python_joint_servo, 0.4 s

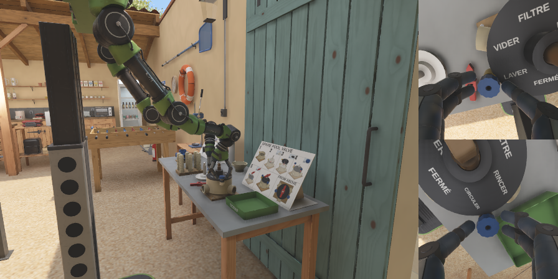R joints -12 31 46 19 -105 36, 576 -87 931, 9 -5 -100, 92 -39 10, 37, tips 0 -28 145, 12 26 147, -12 26 147. L joints -11 25 55 33 -90 72, 577 75 931, 4 9 -99, -44 -89 -10, 37, tips 0 28 146, 12 -26 146, -12 -27 147. Torso joints 836. Base. Camera 50 -1155 1329, 39 91 -17, 92 -39 -1
right.servo_j([-0.214, 0.541, 0.799, 0.339, -1.834, 0.627])
right.gripper.move(0.037)
right.move_thumb(0.000, -0.028, 0.145)
right.move_index(0.012, 0.026, 0.147)
right.move_middle(-0.012, 0.026, 0.147)
left.servo_j([-0.198, 0.439, 0.968, 0.573, -1.579, 1.260])
left.gripper.move(0.037)
left.move_thumb(0.000, 0.028, 0.146)
left.move_index(0.012, -0.026, 0.146)
left.move_middle(-0.012, -0.027, 0.147)
torso.move(0.836)
base.move(0.000, 0.000, 0.000)

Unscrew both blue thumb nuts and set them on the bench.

right.servo_j([-0.172, 0.355, 1.094, 0.607, -1.394, 1.604])
right.move_middle(-0.012, 0.027, 0.146)
left.servo_j([-0.267, 0.603, 0.693, 0.142, -1.889, 0.259])
left.gripper.move(0.038)
left.move_thumb(0.000, 0.028, 0.145)
left.move_middle(-0.012, -0.027, 0.146)
